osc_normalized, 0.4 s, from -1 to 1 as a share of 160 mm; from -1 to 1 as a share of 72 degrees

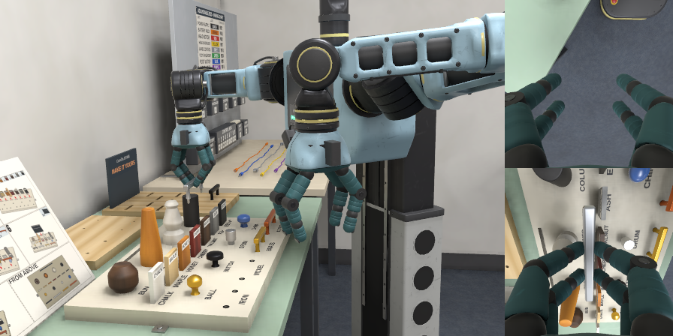R 319 -190 975, -2 0 -100, -82 58 1, 5, tips 19 -10 130, 19 11 131, -19 11 131, -19 -10 131. L 303 361 1013, 0 0 -100, -100 0 0, 60, tips 18 38 131, 19 -38 131, -19 -38 131, -19 38 131. Base. Camera 661 983 1238, -38 -91 -19, -92 39 -4

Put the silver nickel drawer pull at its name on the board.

[-0.036, 0.587, -0.147, 0.003, 0.000, 0.000, 1.00, 0.000, 0.000, 0.000, 0.000, 0.000, 0.000, 0.000, 0.000, 0.000, 0.000, 0.000, 0.000, -0.001, 0.004, -0.001, 0.000, 0.000, 0.000, -0.08, 0.000, 0.000, 0.000, 0.000, 0.000, 0.000, 0.000, 0.000, 0.000, 0.000, 0.000, 0.000, 0.000, 0.000, 0.000]
